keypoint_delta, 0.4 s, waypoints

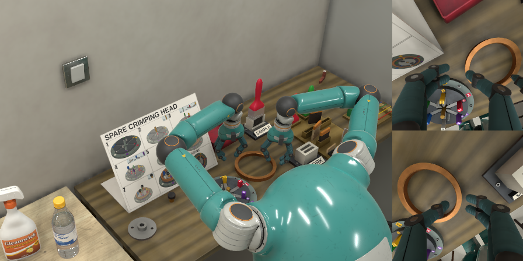R 311 1320 1491, -5 100 0, 99 5 -10, 30, tips 0 -24 146, 12 23 147, -12 23 146. L 145 1299 1487, 2 100 5, 99 -3 16, 29, tips 0 24 145, 12 -23 147, -12 -23 146. Base. Camera 2172, 1 63 78, 100 -2 0

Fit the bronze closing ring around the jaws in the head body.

R501510502505500500496499501t500500500i500500500m500500500 L524522525507500476506501501t500500500i500500500m500501500 B500500500
